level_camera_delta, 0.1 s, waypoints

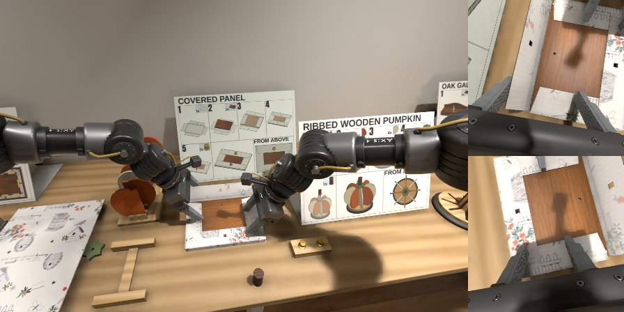R 43 530 383, -46 89 3, -12 -9 99, 59. L -110 524 442, 46 88 15, 12 10 -99, 100. Base. Camera 558, 0 62 79, 100 0 0

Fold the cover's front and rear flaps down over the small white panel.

R500508500501500499501 L505495470509500501499 B500500500
